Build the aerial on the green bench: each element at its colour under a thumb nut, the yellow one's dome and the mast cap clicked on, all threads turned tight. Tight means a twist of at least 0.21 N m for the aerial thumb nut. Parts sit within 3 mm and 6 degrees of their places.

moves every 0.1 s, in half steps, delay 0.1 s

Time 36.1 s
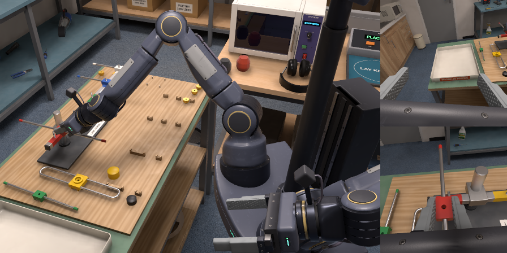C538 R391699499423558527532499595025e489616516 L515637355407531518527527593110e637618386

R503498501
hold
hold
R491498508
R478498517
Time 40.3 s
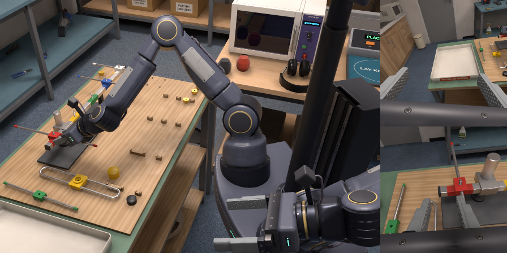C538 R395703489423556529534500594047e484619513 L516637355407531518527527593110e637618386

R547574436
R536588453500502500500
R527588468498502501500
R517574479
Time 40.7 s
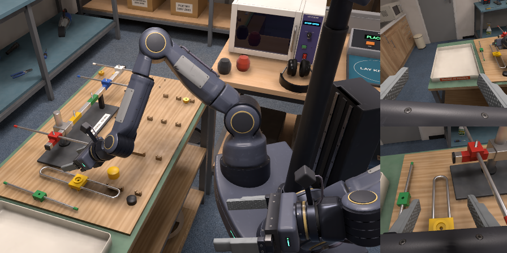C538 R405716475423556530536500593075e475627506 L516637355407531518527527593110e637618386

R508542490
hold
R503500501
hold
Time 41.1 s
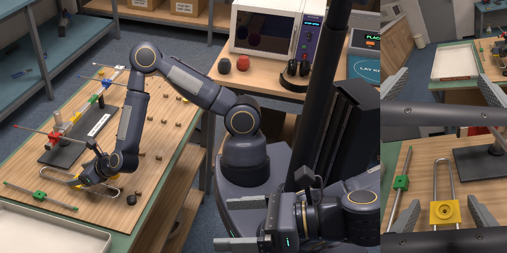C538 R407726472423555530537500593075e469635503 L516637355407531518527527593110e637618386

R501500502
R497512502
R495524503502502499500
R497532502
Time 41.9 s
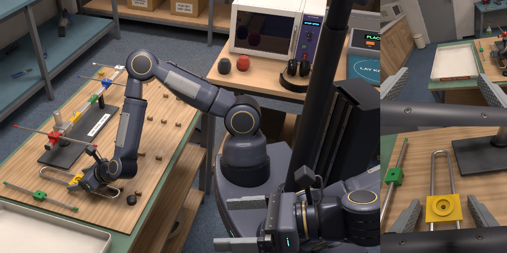C538 R406733473423556532538500593075e467641502 L516637355407531518527527593110e637618386

hold
R503498501500500500460
R503498501500500500490
R503498501500500500490
R503498501500500500490
hold
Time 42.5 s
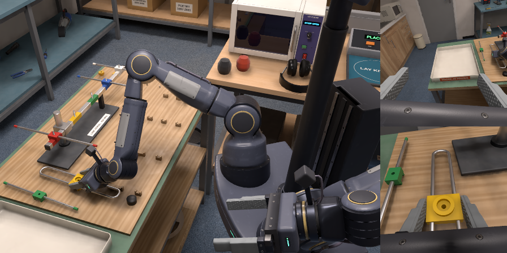C538 R406733473423556532538500593053e466641502 L515637355407531518527527593110e637618386

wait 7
R503476501
R503452501
R501426502
R501416502
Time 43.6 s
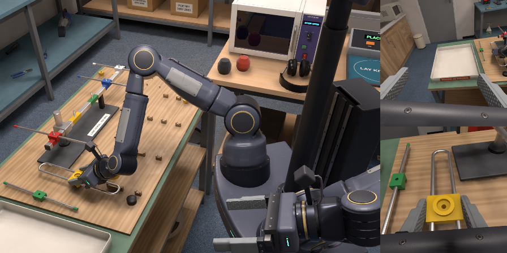C538 R407727473423556531538499593053e468637503 L515637355407531518527527593110e637618386

R501404502
R502400506
R501400523
R501410545
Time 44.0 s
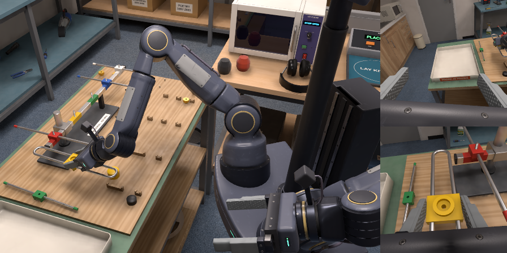C538 R407705475423556531537500593053e480619506 L516637355407531519527527593110e637618386

R499424568501498502500
R499434579
R498444589500498500500e572460541
R498454592500498500500
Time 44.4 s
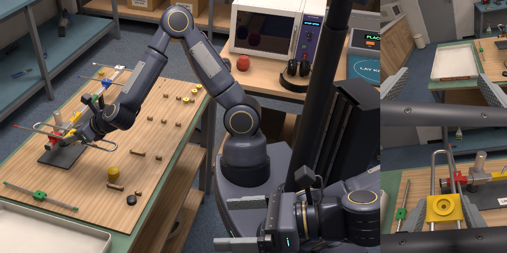C538 R406691490423556530536499593053e495609514 L516637355407531519527527592110e637618386

R499466598500496500500
R500476600
R500492603500498500500
R498508599500498500500
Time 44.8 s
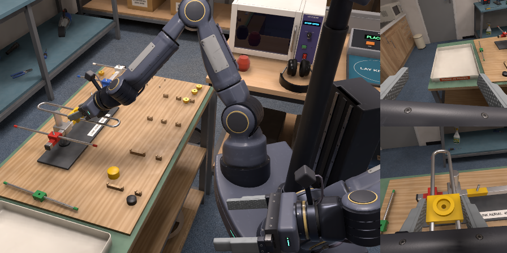C538 R406686508422556529534500594053e505605518 L516637355407531519527527592110e637618386

R498530599500498500500
R498544589
R500552567500498500500
R500546548
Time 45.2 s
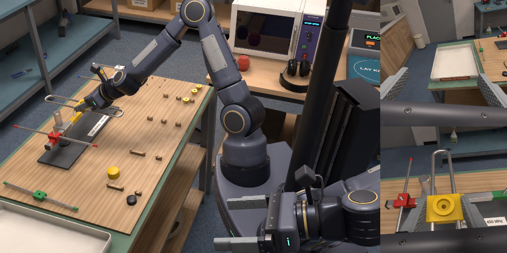C538 R405695529422556527533500595053e507608525 L516637356407531519527527592110e637618386

R500528526
hold
R502498499
hold
R500498500
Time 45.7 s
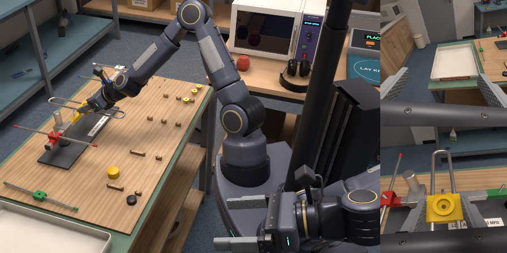C538 R405699532422556527532500595053e506611528 L516637355407531518527527592110e637618386

R486496504
R470498510
R462500511
R460502512
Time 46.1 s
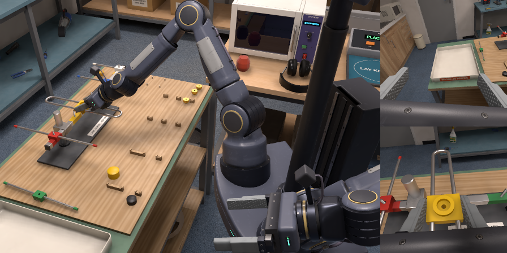C538 R400699534422556527532500595053e503613528 L516637355407531518527527592110e637618386

R466502510499500503500
R474504507
R483508506
R488510503
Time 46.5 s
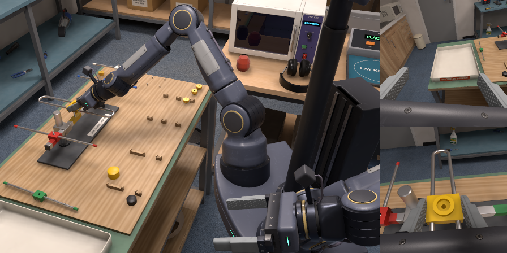C538 R394700536421556527532500595053e499616528 L516637356407531518527527592110e637618386

R492510503
R496510501
R496508501
R497510499
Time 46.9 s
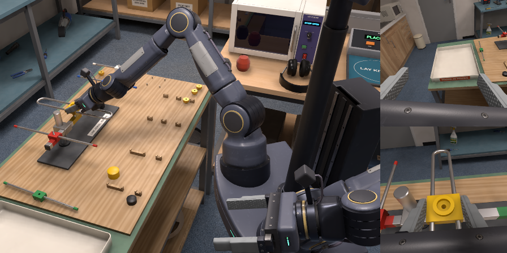C538 R392703536421555527533500595053e497619529 L516637355407531518527527592110e637618386

R498512501
R500514500
R502516499
R503520498
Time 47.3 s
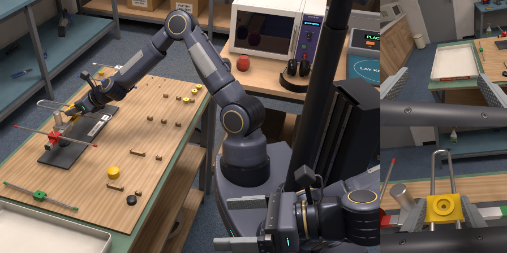C538 R392706536421555527532500595053e496621531 L516637355407531518527527592110e637618386

R503522498
R502520499
R502512499
hold
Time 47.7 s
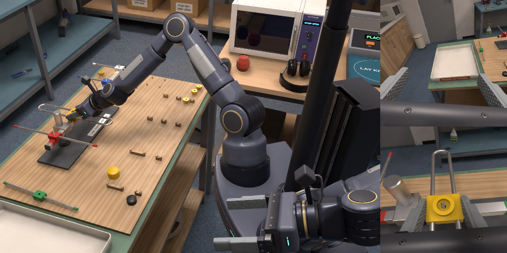C538 R392710536421555527533500595053e494624533 L516637356407531518527527592110e637618386

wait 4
R501500497
hold
hold
R502498499500500500514
hold
hold
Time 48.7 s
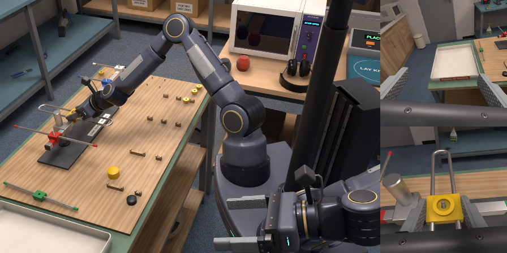C538 R392710536421555527532500595053e494624532 L516637356407531518527527592110e637618386

hold
hold
R500496500
hold
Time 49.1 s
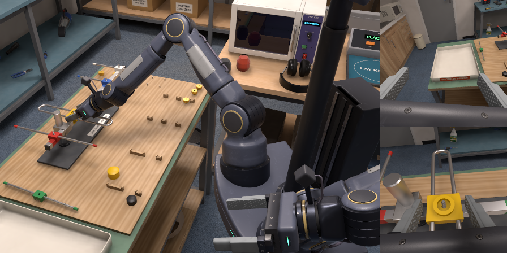C538 R392710536421555527532500595067e494624533 L516637355407531518527527592110e637618386

hold
hold
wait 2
R509476492
R513456480
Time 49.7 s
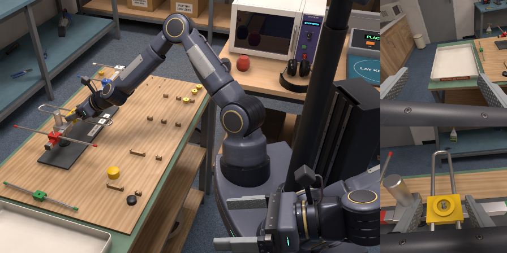C538 R392709536421555527533500595067e495623532 L515637356407531518527527592110e637618386

R508448450499500498500
R498460420499502498479
R488474398499502498500
R484488394501502497500
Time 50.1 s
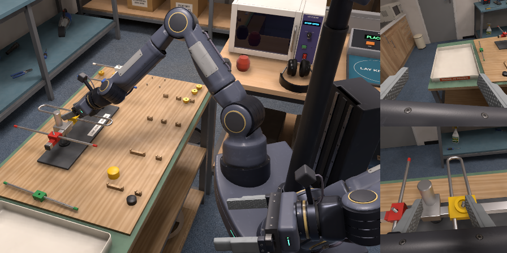C538 R393701524422556527533500594067e495617526 L516637355407531518527527593110e637618386

R480492392501502497500
R480496392499502498500
R480502389499502498500
R480514392499502498500
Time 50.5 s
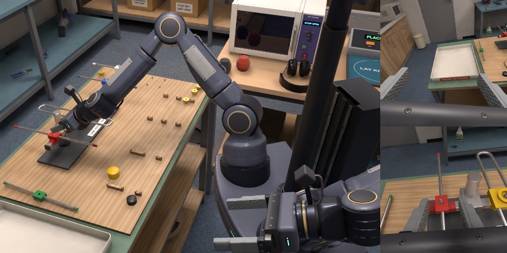C538 R388700502423557528535500594046e488617517 L516637355407531518527527593110e637618386

R481526393499502498500
R481538398499502498500
R483546404499502498500
R484556406499502498500
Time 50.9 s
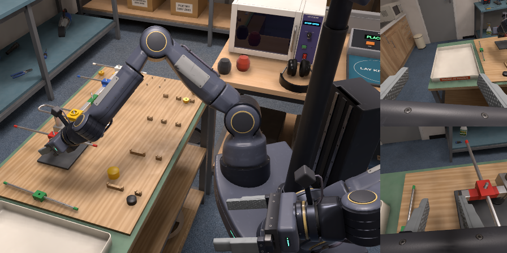C538 R384706480425559529536500593046e477624506 L516637355407531518527527593110e637618386

R486566412
R487570418500502500500
R489566431
R492556443499500498500
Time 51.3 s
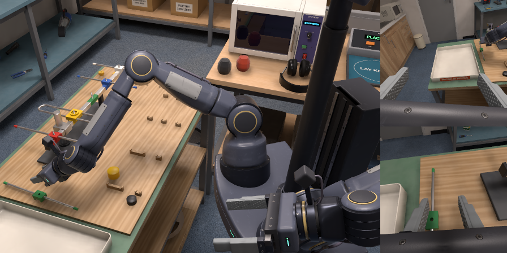C538 R380722460426560530538500593046e464640490 L515637355407531518527527593110e637618386

R496534469
R501512490
hold
hold
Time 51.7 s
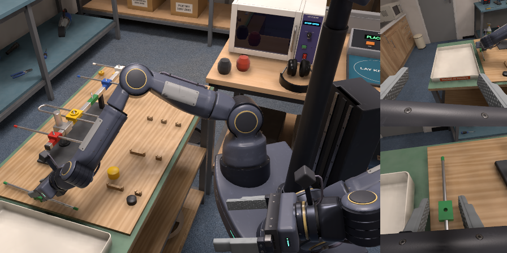C538 R379726456426560530538500593046e463644487 L516637355407531518527527593110e637618386

hold
hold
R501498502
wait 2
R498510504
R493524507
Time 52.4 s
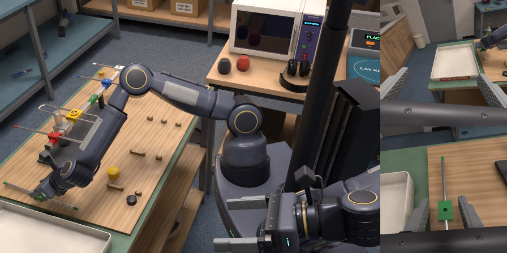C538 R379726456426560530537500593046e463644487 L516637355407531518527527593110e637618386

R494534506500502500500
R498528504501502502460
R501518502500500500460
R501506502498500501460
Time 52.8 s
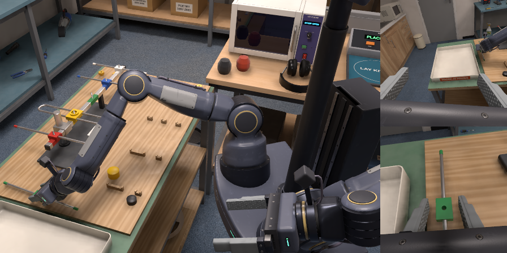C538 R378733457426560531538499592046e461648486 L515637355407531519527527593110e637618386

hold
R503498501500500500469
hold
hold
hold
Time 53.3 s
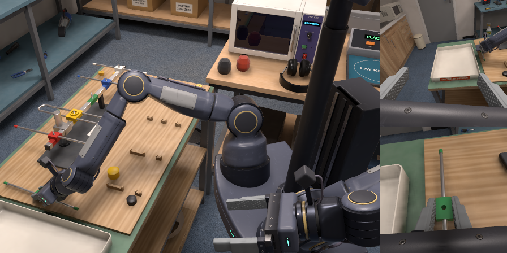C538 R378733457426560530538500593025e461649486 L516637355407531518527527593110e637618386

hold
R501476502
R503450505
R507424515
R511416528e524442537
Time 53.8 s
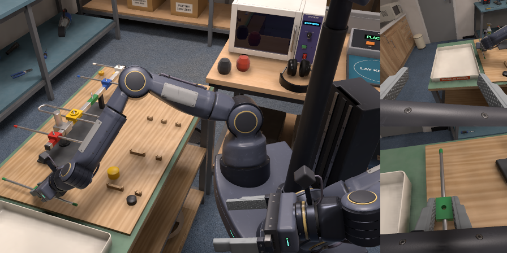C538 R379725459426560530538500593025e463643488 L515637355407531519527527593110e637618386

R515410545e532438549
R519410555500498500500
R523412564
R524420570
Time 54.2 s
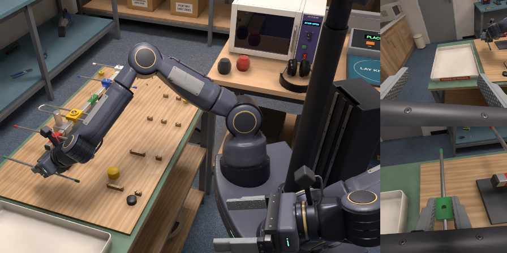C538 R381709467426560529537500593025e469632496 L515637355407531519527527592110e637618386

R528428580
R529436586501498502500
R531446592
R533454595
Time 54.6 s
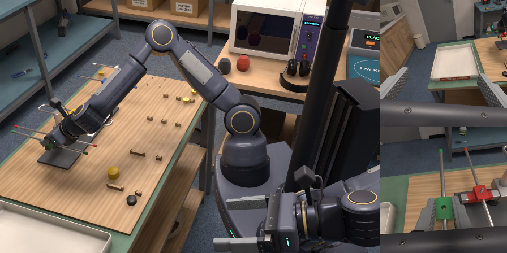C538 R387695484425560529536500593025e480620507 L515637355407531519527527592110e637618386

R534460597
R534464597500498500500
R533470598
R534474600
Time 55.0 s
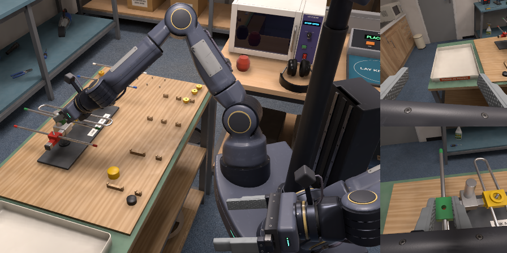C538 R395686506425560528535500594025e498608517 L516637355407531519527527592110e637618386

R535480601
R535488601500498500500
R534498604
R535506601500498500500
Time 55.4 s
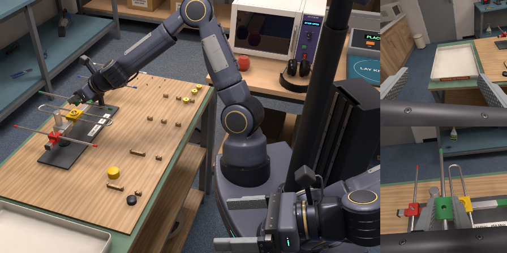C538 R402684527424560527534500594025e509604520 L516637355407531519527527592110e637618386

R535516601
R534526597500498500500
R533540595
R531546587
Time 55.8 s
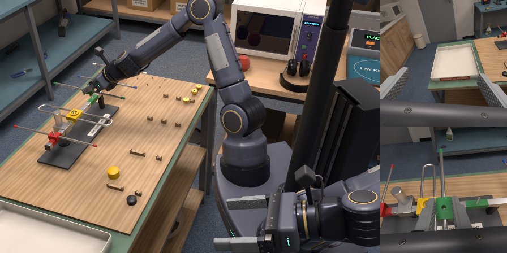C538 R408688546424560526533500594025e513604524 L516637355407531519527527592110e637618386

R526548576
R520542561501498502500
R511524531
R505508511500500500500
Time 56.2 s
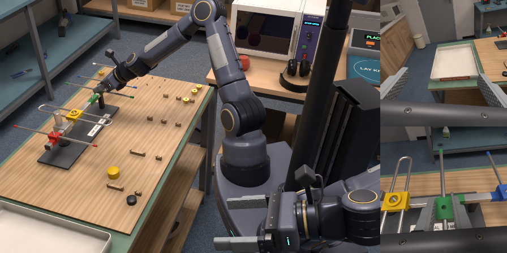C538 R413698560424559526532500595025e517612536 L516637356407531519527527592110e637618386

R501498497
hold
hold
hold
R501500497
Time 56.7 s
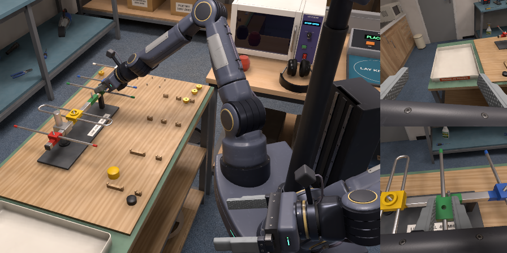C538 R413698561424560526532500595025e517613538 L516637356407531518527527592110e637618386

R499500496
hold
R501498497
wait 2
R488498508
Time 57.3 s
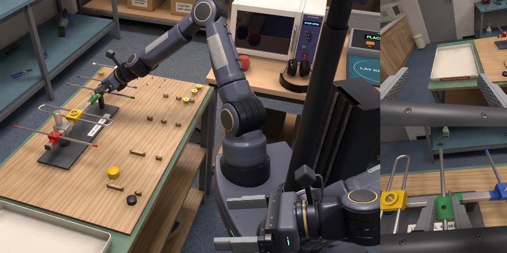C538 R413698560424560526532500595025e517613538 L516637356407531518527527592110e637618386

R477498515
R469500518
R470500520
R473502517
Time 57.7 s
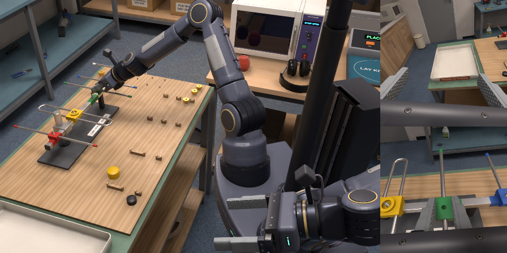C538 R409699563424560526532500595025e513614537 L516637356407531518527527592110e637618386

R479506516
R486510511502500499500
R491510508
R494510502
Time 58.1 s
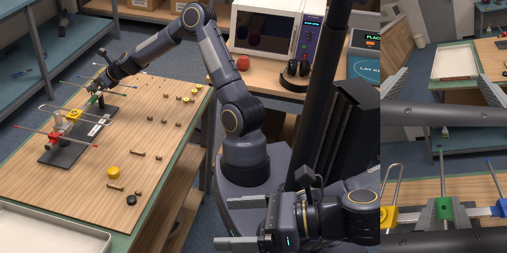C538 R404700567424560526532500595025e508617536 L516637356407531518527527592110e637618386

R497510499
R497510499
R497510499
R497512499
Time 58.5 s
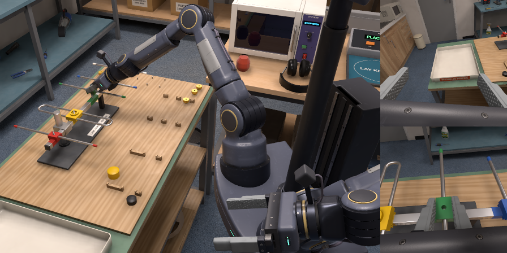C538 R402703567424560526532500595025e507620538 L516637356407531518527527592110e637618386

R500512500
R502516499
R502520499
R502522499
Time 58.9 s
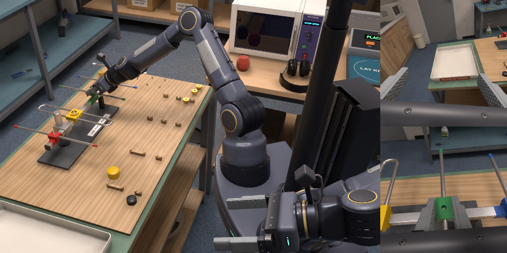C538 R402706567424560526532499595025e507622540 L516637356407531518527527592110e637618386

R502518499
R502512499
hold
hold
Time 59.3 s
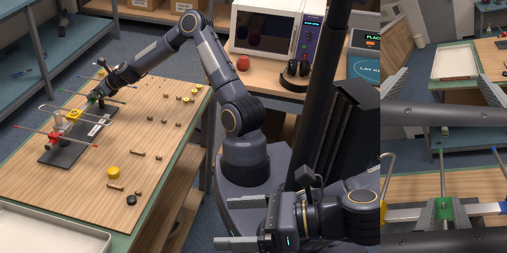C538 R402710567424560526532500595025e507625543 L516637356407531518527527592110e637618386

hold
R502496499500500500514
hold
hold
hold
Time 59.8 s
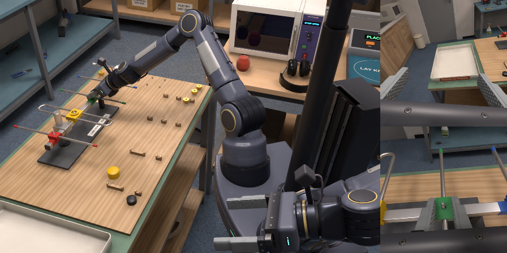C538 R402710567424560526532500595030e507625543 L516637356407531518527527592110e637618386

hold
hold
hold
hold
R511476495500498500500
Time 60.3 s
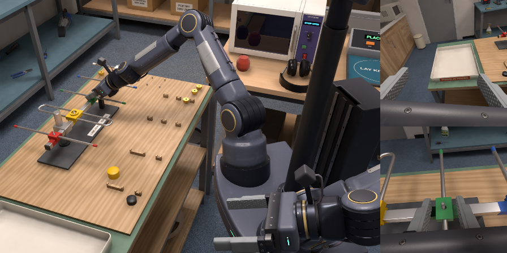C538 R402710567424560526532500595039e507625543 L516637356407531518527527592110e637618386

R524456496499494498500
R543452503498484494500
R554466510497474488500
R561482517497468485500
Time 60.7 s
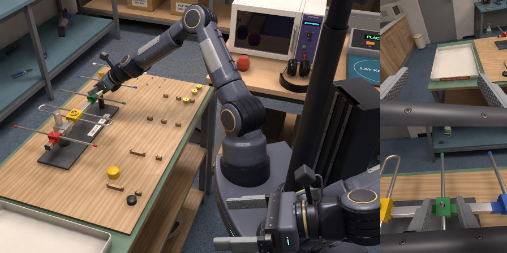C538 R407703567424561521527500596039e511619540 L516637355407531518527527592110e637618386

R561492520497466485509
R562498522499464484500
R561498520499464484500
R564498521499464484500
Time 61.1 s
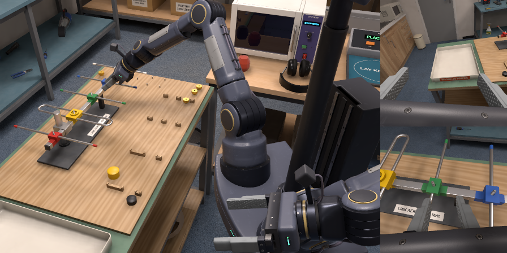C538 R419701571428570503504499600042e516614538 L516637356407531518527527592110e637618386

R561500520502464484500
R564500521502464484500
R561500520502464484500
R563502524505466485500
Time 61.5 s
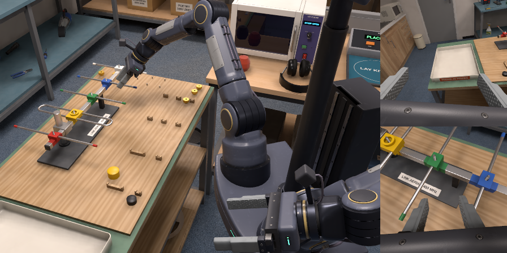C538 R432701576438577486478500597048e519615540 L516637356407531518527527592110e637618386

R563506524506464484500
R563508524506464484500
R563508524507466486500
R564512525508464487500
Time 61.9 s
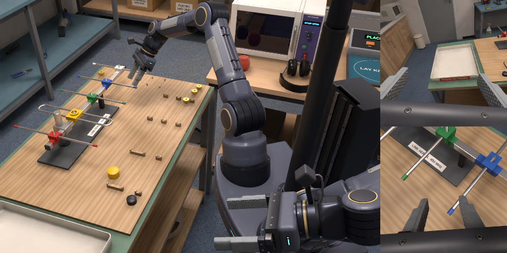C538 R446702582454585474451500587048e519619543 L516637356407531518527527592110e637618386

R561512525508466487500
R562516526508464487500
R564516525511464488500
R564518525512464490500
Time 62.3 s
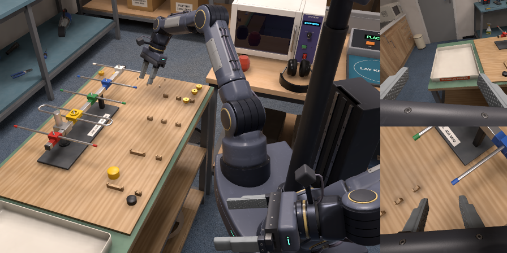C538 R458705586467590470433500574048e519621546 L516637356407531518527527592110e637618386

R562520526512464490500
R563522528512466490500
R562522529513466491500
R562524529515464493500
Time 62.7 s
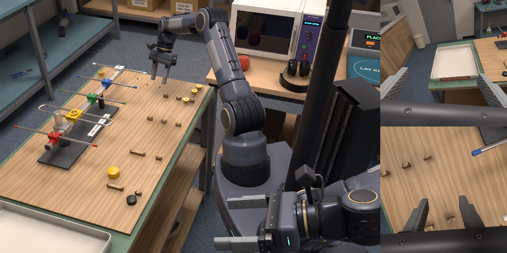C538 R471709592481594471417500555048e520624548 L516637356407531518527527592110e637618386

R562526529515464493500
R562528529515464493500
R563528531516464495500e520504509
R563530531517464496500
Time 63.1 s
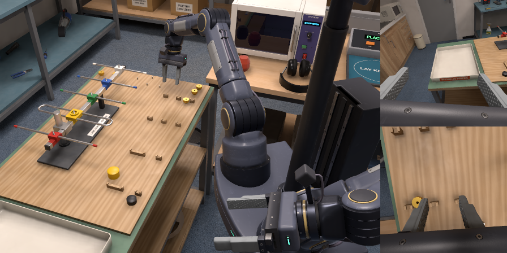C538 R485716599494598479404500529048e523625550 L516637356407531518527527592110e637618386

R560528530515466497500
R559530528516466499500
R558530531516466499500
R555528529516466499500
